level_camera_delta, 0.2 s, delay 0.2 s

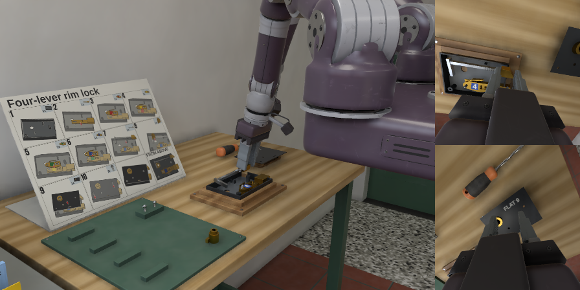R 133 350 1281, -10 97 21, 89 0 46, 46. L 83 373 1079, -16 98 13, 61 0 79, 29. Base. Camera 424, 0 29 96, 100 -1 0

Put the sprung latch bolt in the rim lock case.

R500500500500500500500 L502506499498500499471 B500500500
